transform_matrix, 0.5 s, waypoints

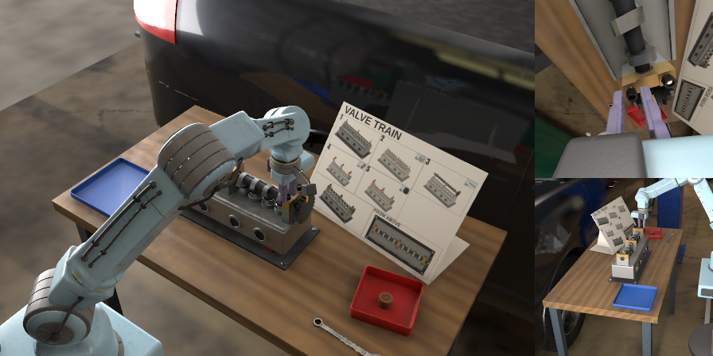R 565 -163 195, 1 -1 -100, 99 -17 1, 21. Base. Camera -224 -666 1030, 63 44 -64, 57 -82 0
matrix: 0.170 0.985 0.005 0.565 0.985 -0.170 -0.006 -0.163 -0.005 0.006 -1.000 0.195; gripper: 0.021
base: 0.000 0.000 0.000

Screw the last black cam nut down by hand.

matrix: -0.071 0.997 0.003 0.569 0.997 0.071 -0.009 -0.165 -0.009 0.003 -1.000 0.195
